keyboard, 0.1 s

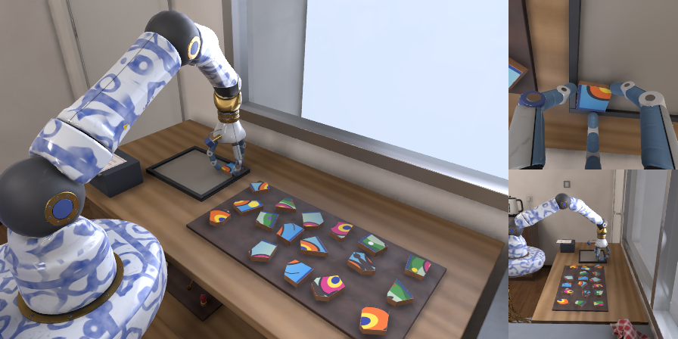R -77 547 954, 0 100 1, -45 -1 89, 57, tips 0 -36 146, 33 19 147, -31 17 146. Base. Camera 576, -1 51 86, 100 2 0

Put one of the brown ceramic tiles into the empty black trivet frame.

> z4 thumb 0 -1 0
